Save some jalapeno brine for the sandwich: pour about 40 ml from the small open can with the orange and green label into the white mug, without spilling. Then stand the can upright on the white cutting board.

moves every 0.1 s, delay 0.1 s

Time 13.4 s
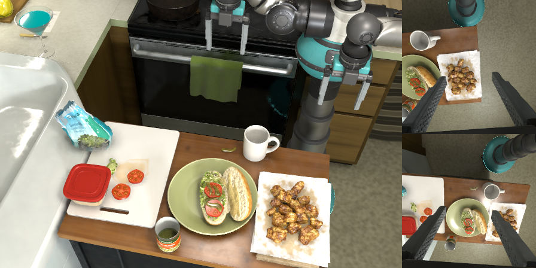C550 R513697494500600500598500480080e502656558 L585709456499600500598501480080e650663463

hold
R499500500
R496501498498502499500
R489503495496504499500
R481506492494507498500
R474510490493510497500
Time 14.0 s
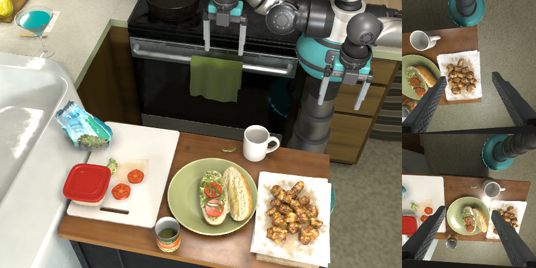C550 R511697493501600497597498477080e501658559 L585709456499600500598501480080e650663463

R468514487491512496500e488521506
R462519484490514496500
R458524482489515496500
R455531480490516496500
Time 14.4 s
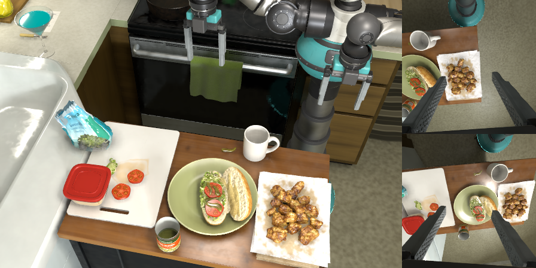C550 R497703488505599484592489462080e496667561 L585709456499600500598501480080e650663463

R454539478491517496500e484539497
R456546474492516496500e484543491
R461552470493515497500e486544486
R467557466495513499500e488543479
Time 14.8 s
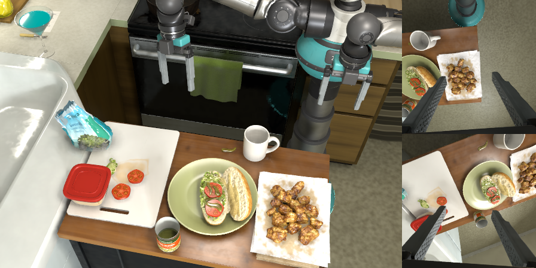C550 R478719478507595469579476444080e488684559 L585709456499600500598501480080e650663463

R474560462496510501500e492541474
R482560458497508503500e494539470
R490558454498505505500e498537465
R498551450498502508500e501527461
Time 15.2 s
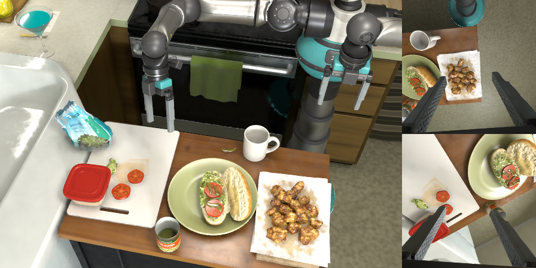C550 R467744463502593463569472434080e484702548 L585709456499600500598501480080e650663463

R504543448499500510500e505523459
R509535449498498511500e507518459
R512528450498495512500e509512460
R513519452497494514500e510507463
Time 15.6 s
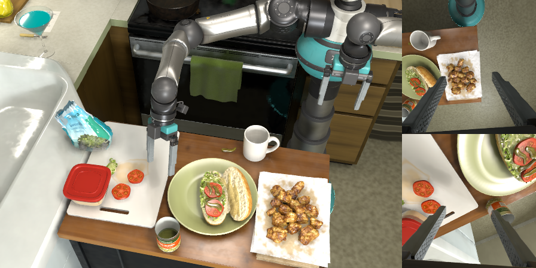C550 R468764441490592461572480434080e486713531 L585709455499600500598501480080e650663463

R514511455497494514500e512506466
R515505460497493513500e511501471
R513501465497494511500e511500475
R510498472497495509500e509499481
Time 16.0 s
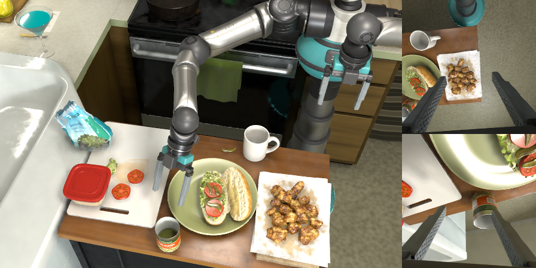C550 R474770422477587456581492442080e491715515 L585709456499600500598501480080e650663463

R509498479497495507500e506497486
R506497486498497505500e504498492
R503498493499498503500
hold
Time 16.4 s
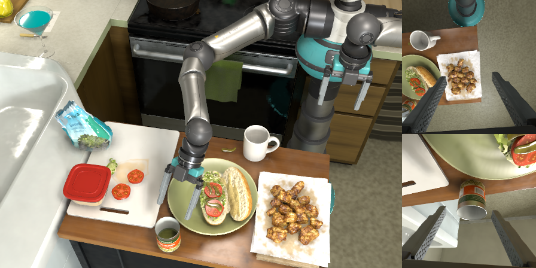C550 R478769412471582451585499447080e494714508 L585709456499600500598501480080e650663463

R500501500500500500500
hold
hold
R500505498
R499511496
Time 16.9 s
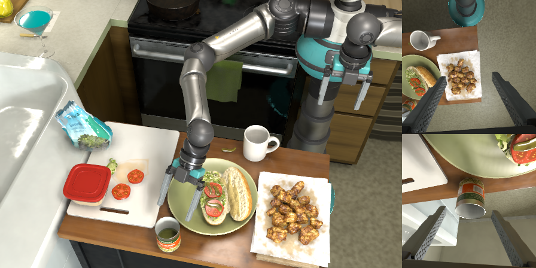C550 R478769411470582451585500448080e494715508 L585709456499600500598501480080e650663463

R497519490
R493525486
R492528484
R491527485
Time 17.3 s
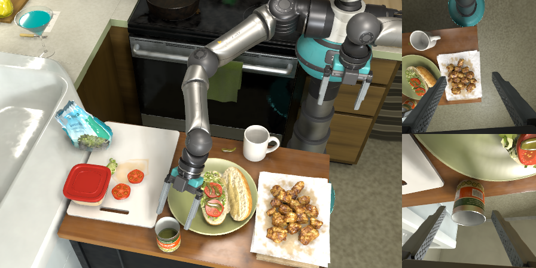C550 R476776407470582451585500448080e498718503 L585709456499600500598501480080e650663463

R492522487
R494516490
R496511494
R498507496
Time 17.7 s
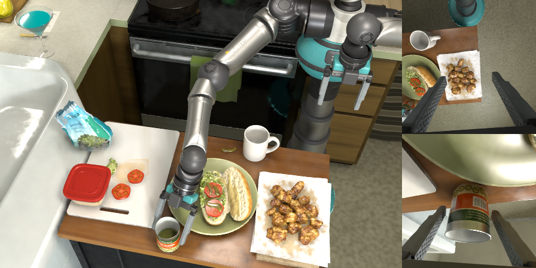C550 R473786402470582451585500448080e505722495 L585709456499600500598501480080e650663463

R499503498
hold
hold
R500500500500500500484
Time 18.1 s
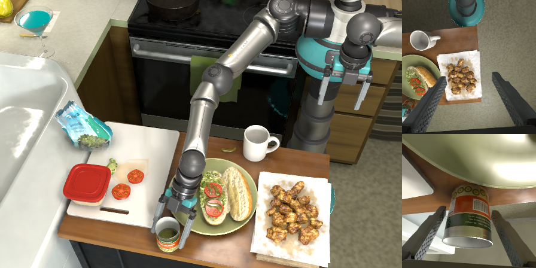C550 R472788401470582451585500448080e507723493 L585709456499600500598501480080e650663463

hold
hold
hold
R500500500500500500494
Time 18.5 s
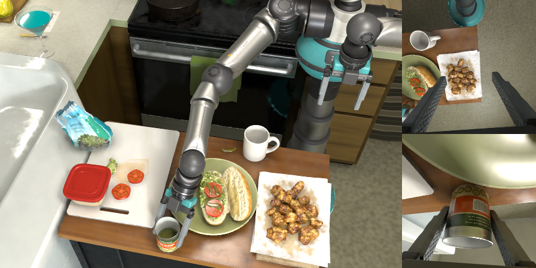C550 R472788401470582451585500448067e507723493 L585709456499600500598501480080e650663463

R500500500500500500494
hold
hold
R500496500
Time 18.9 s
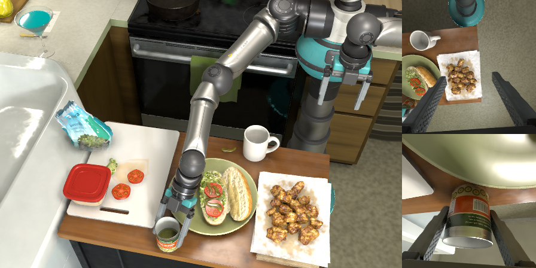C550 R472788401470582451585500448067e507723493 L585709456499600500598501480080e650663463

R500492500
R500484501
R501477502
R504469505500501500500
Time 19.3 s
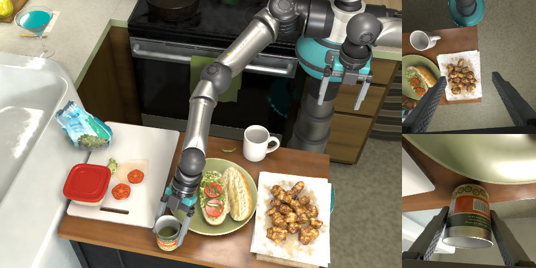C550 R472784401470582451585500448067e506721494 L585709456499600500598501480080e650663463

R508464509
R515463517502502498500
R521465525505504496500
R526472530508505495500
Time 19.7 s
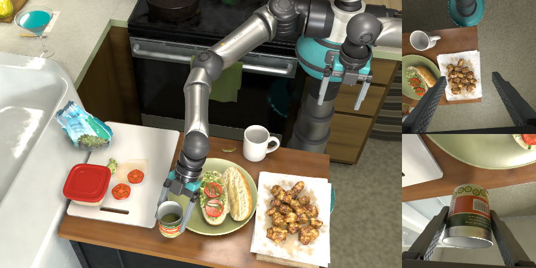C550 R476770405470583453584500446067e499715501 L585709456499600500598501480080e650663463

R530478534510505493500
R532484537511505492500
R533488539511505491500
R534492539511506491500
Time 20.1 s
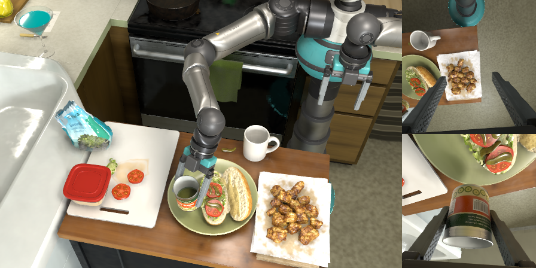C550 R488760419474590466580500440067e494709507 L585709456499600500598501480080e650663463

R535493539511506490500
R536495539512505490500
R536496540511504490500
R536497540510504490500
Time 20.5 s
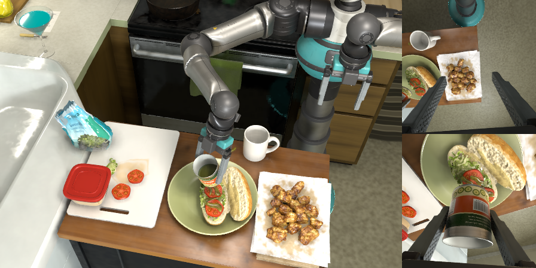C550 R503757436485597482575500434067e492708511 L585709456499600500598501480080e650663463

R536499540510505490500
R537500540510505490500
R537500540510504490500
R537500539510504490500
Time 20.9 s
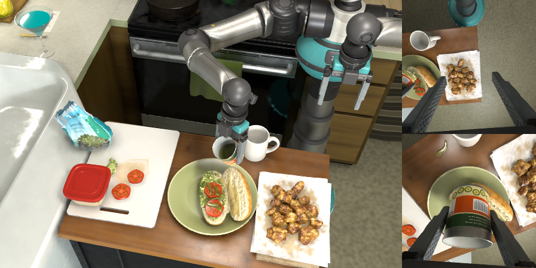C550 R518756453497600497571500429067e490708515 L585709456499600500598501480080e650663463

R537501539509504491500
R537502539508503491500
R536503539508503491500
R536504539508504491500
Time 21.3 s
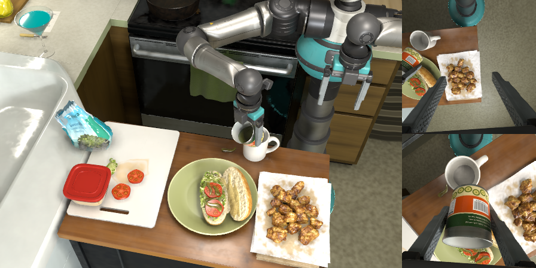C550 R533756470509599509567500426067e488708519 L585709456499600500598501480080e650663463

R535505537507504491500
R531506533505503493500
R526506527504502495500e498500506
R520506521503501496500
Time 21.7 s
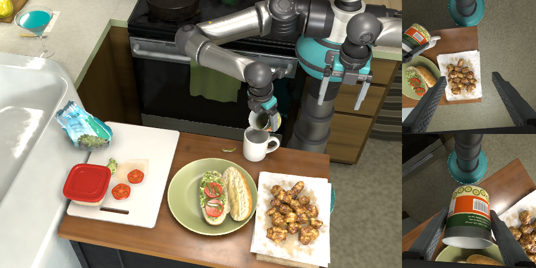C550 R547758486521596517563500422067e487710523 L585709456499600500598501480080e650663463

R515507516502501497500
R510506511
R506504506
hold
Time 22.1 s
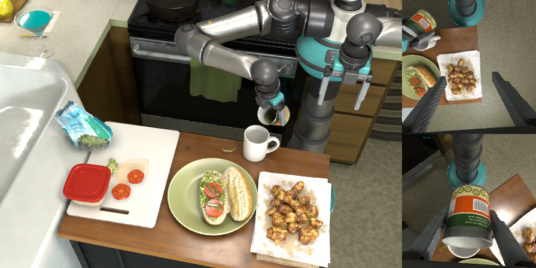C550 R554761493525595520562500421067e487710524 L585709456499600500598501480080e650663463

hold
R500500500
hold
hold
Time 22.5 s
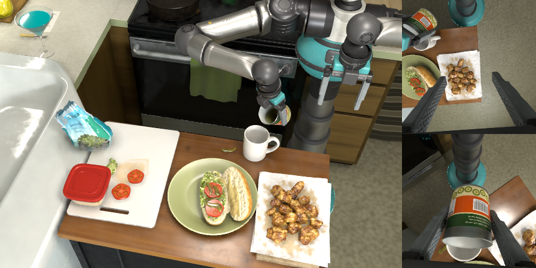C550 R555761494525595520562500421067e487711524 L585709456499600500598501480080e650663463

hold
hold
hold
hold
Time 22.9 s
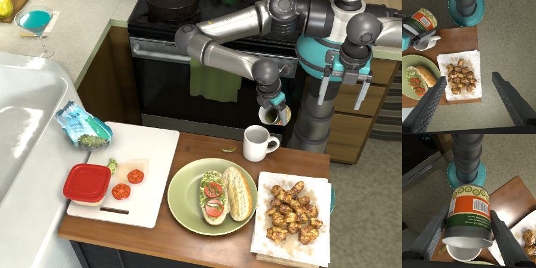C550 R555762494525595520562500421067e487711524 L585709456499600500598501480080e650663463

hold
hold
hold
hold
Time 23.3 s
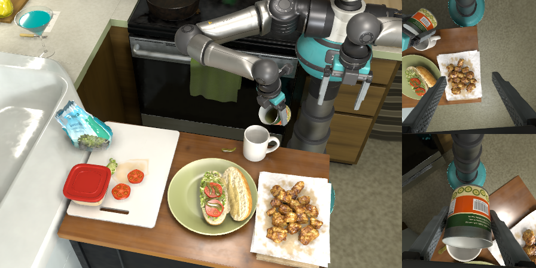C550 R555762494525595520562500421067e487711524 L585709456499600500598501480080e650663463

hold
R499501500501500499500
R499502500502500497500
R498503501504500495500
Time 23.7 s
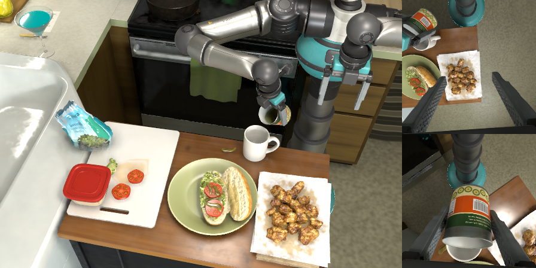C550 R555762494525595520562500422067e487711525 L585709456499600500598501480080e650663463

R498504501505499494500
R498505500506499493500
R498505500506500493500
R499505500505500494500
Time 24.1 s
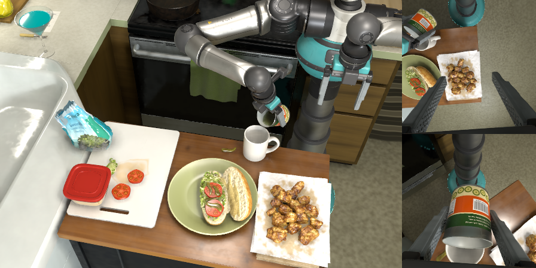C550 R554763494533590527563500422067e487712526 L585709456499600500598501480080e650663463

R499504500504500495500
R500502500503500495500
R500501500503500495500
R500500500504500496500
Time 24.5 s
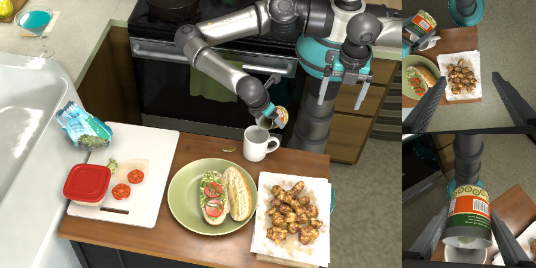C550 R554765494541585533562500422067e487713527 L585709456499600500598501480080e650663463

R501499500504500496500
R501498500503500496500
R500498501503500496500
R499499501504500496500
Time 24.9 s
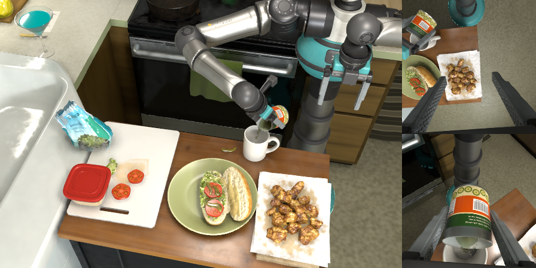C550 R554765494546581537563500422067e487714527 L585709455499600500598501480080e650663463

R500499500504500495500
R500499500504500495500
R500498500503500496500
R500499500503500497500
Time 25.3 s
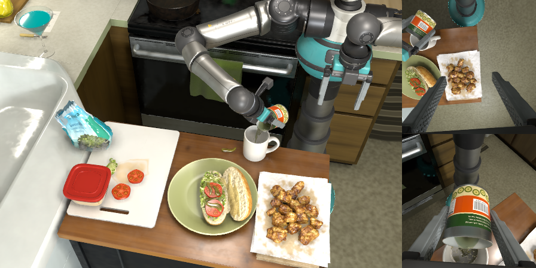C550 R554764494552575541562500422067e487715527 L585709456499600500598501480080e650663463

R500499500502500497500
R500499500502500498500
R500499500501500499500
hold
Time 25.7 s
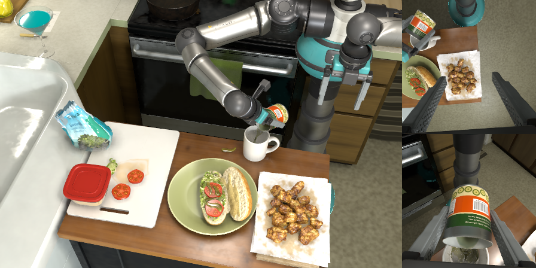C550 R554764494555571544562500422067e487715527 L585709456499600500598501480080e650663463

hold
hold
hold
hold
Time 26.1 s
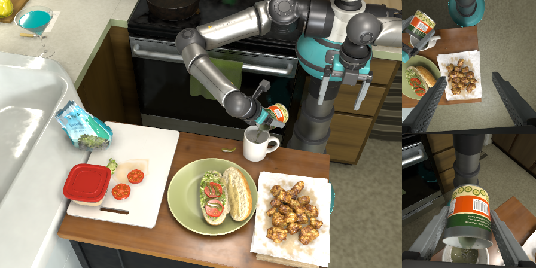C550 R554764494555571544562500422067e488716526 L585709456499600500598501480080e650663463

hold
hold
R500500500499500501500
R500501500496500504500
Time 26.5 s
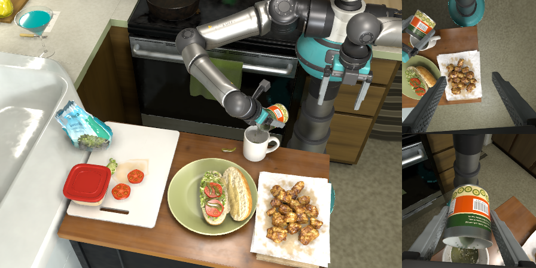C550 R554764494555571544562500422067e488716526 L585709456499600500598501480080e650663463

R500502500494500507500
R500503500492500510500
R500503499490500512500
R499502499490500513500
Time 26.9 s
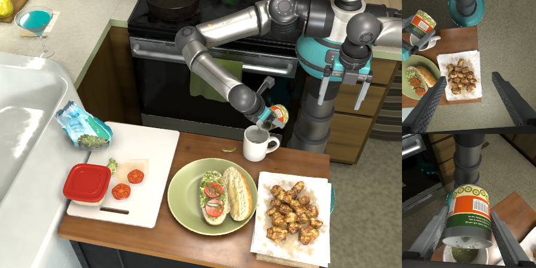C550 R554765494548579538563500422067e487714527 L585709456499600500598501480080e650663463

R499502499490500512500
R499501499492500509500
R499500499495500506500
hold
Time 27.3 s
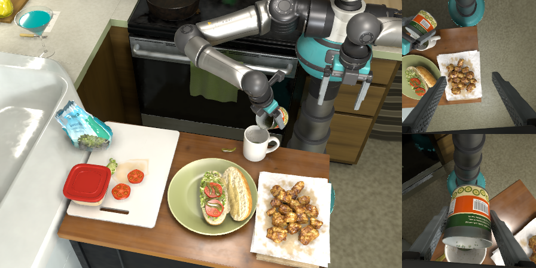C550 R553766494533591526563499422067e487713527 L585709456499600500598501480080e650663463

hold
R500500500500500500500
hold
hold
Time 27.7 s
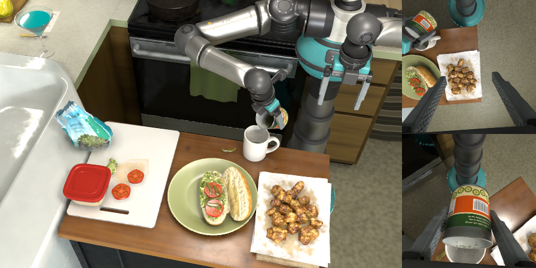C550 R553766494531592524563500422067e487712527 L585709456499600500598501480080e650663463

R496497500500501501500
R491493500
R480488500499502503500
R469486498497504504500
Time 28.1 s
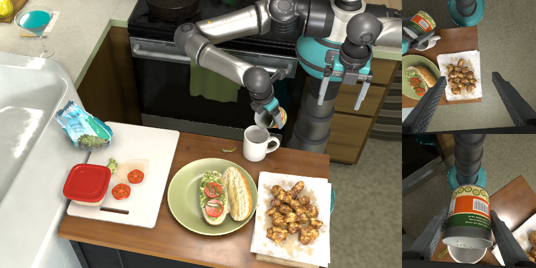C550 R552764494530592524562500422067e486712528 L585709456499600500598501480080e650663463

R459486497495506506500
R452487497495508508500
R449490497494509510500
R448492496494509511500
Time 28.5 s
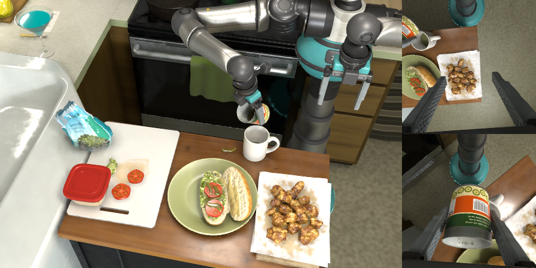C550 R535759493524596516555500416067e484705540 L585709456499600500598501480080e650663463

R449495497494510512500
R450496497494511512500
R451498497494511513500
R452499497494511514500
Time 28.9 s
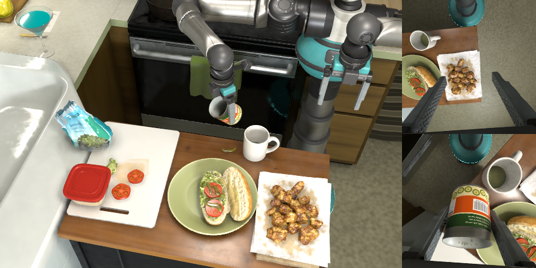C550 R513756491509600504542500409067e485700552 L585709456499600500598501480080e650663463

R453500497495511514500
R454501498496511514500e501499509
R456503498496511515500e501502506
R457504498497512515500
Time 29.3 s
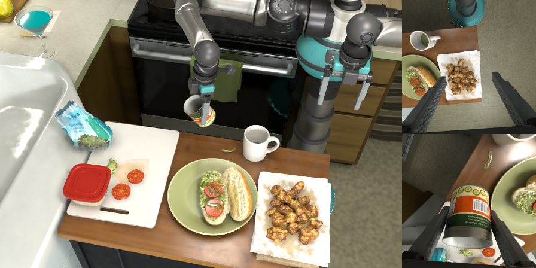C550 R493756490489599497526500404067e486698558 L585709456499600500598501480080e650663463

R459505499497512515500
R461507499498511515500
R463509500499511516500
R464512500499512516500
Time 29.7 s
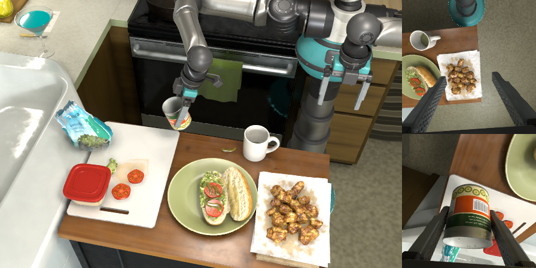C550 R475759490466594497509500400067e486698558 L585709456499600500598501480080e650663463

R465518500500512515500
R468524500500510514500
R476531500500507510500
R485535500500504505500
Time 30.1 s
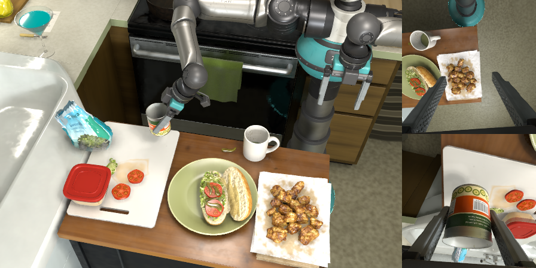C550 R460766490446584504492500400067e485702553 L585709456499600500598501480080e650663463

R492533501
R497528500
R499521500500500500500
R500515500
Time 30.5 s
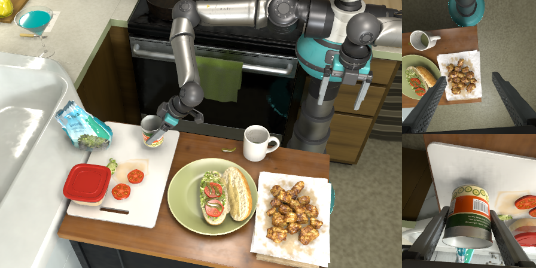C550 R455780490443582507488500401067e485706548 L585709456499600500598501480080e650663463

R500509500
R500506500
hold
R501501500
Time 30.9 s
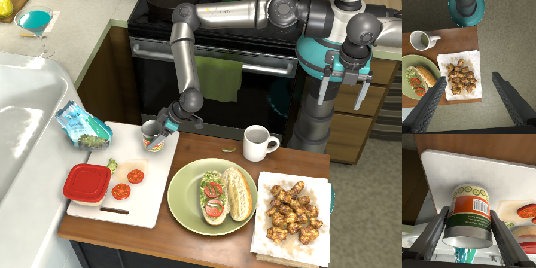C550 R455785490443582507488500401067e485707547 L585709456499600500598501480080e650663463

hold
hold
R500500500
R500501500
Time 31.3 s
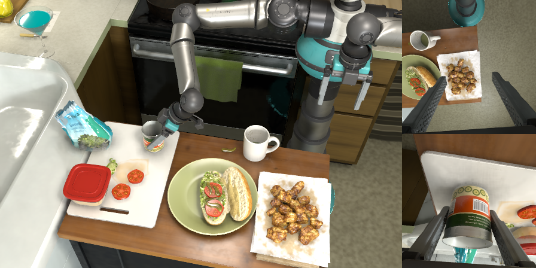C550 R455786490443582507488500401067e485708547 L585709456499600500598501480080e650663463

R500503500
R500503500
R500500500
hold
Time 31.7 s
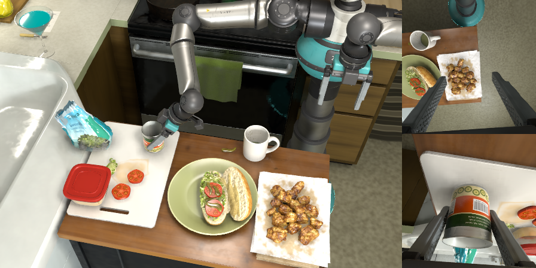C550 R455786490443582507488500401067e485708547 L585709456499600500598501480080e650663463

hold
hold
hold
hold
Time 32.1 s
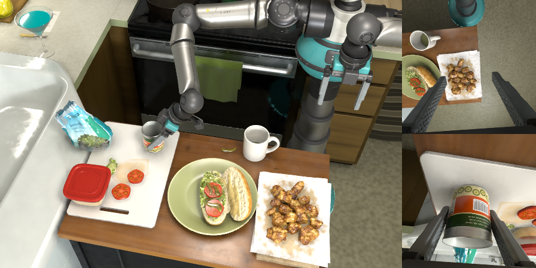C550 R455786490443582507488500401067e485708547 L585709456499600500598501480080e650663463

R500500500500500500513
hold
hold
hold
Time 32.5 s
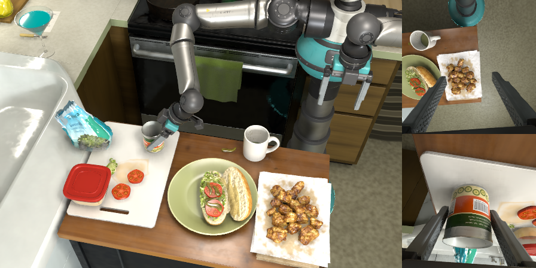C550 R455786490443582507488500401076e485708547 L585709456499600500598501480080e650663463

R500499500
R501497500
R502493500
R504486499
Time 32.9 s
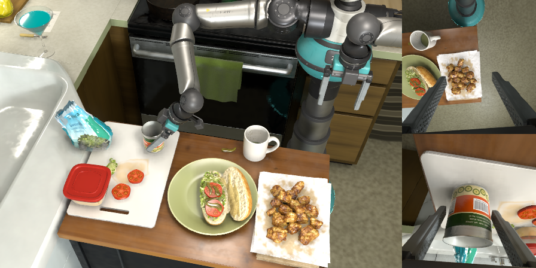C550 R455785490443582507488500401080e485708547 L585709456499600500598501480080e650663463

R506479499
R506471499
R506465500
R506460499
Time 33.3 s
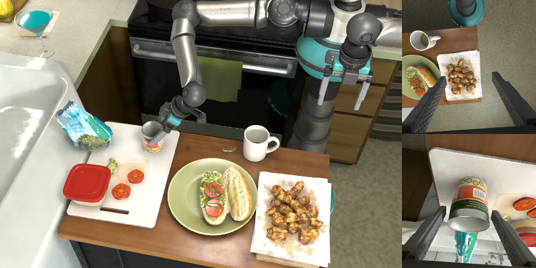C550 R457777490443582507488500401080e485705549 L585709456499600500598501480080e650663463

R505460500
R503464500
R501469500
R500478500
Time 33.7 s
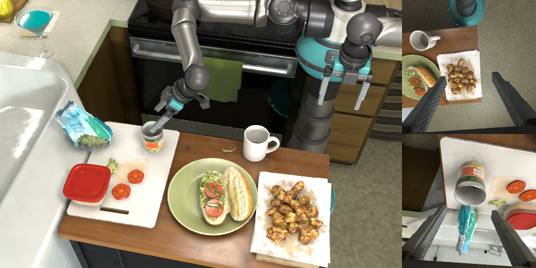C550 R459760489443582507489500401080e485702552 L585709456499600500598501480080e650663463

R500487500
hold
hold
hold
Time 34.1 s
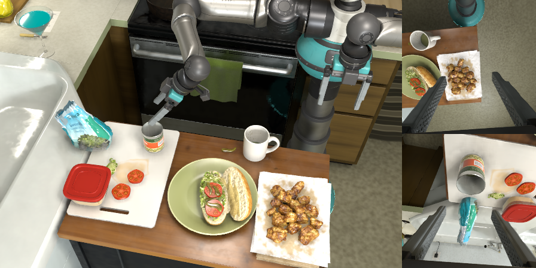C550 R460753489443582507489500401080e485701552 L585709456499600500598501480080e650663463

R500500500
hold
hold
hold
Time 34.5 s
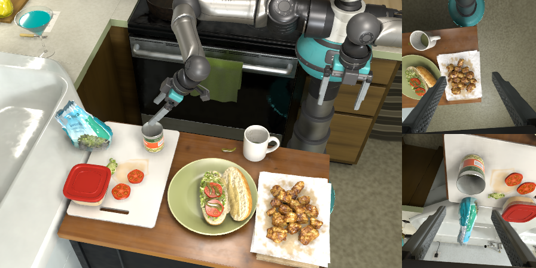C550 R460753489443582507488500401080e485701552 L585709456499600500598501480080e650663463

hold
hold
hold
hold
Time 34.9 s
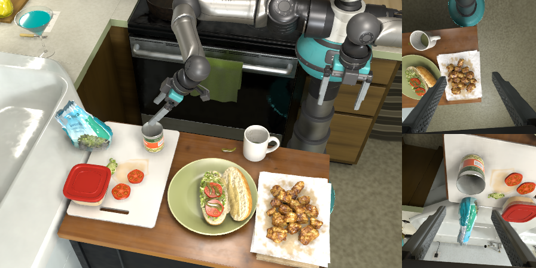C550 R460753489443582507488500401080e485701552 L585709456499600500598501480080e650663463

hold
hold
hold
hold
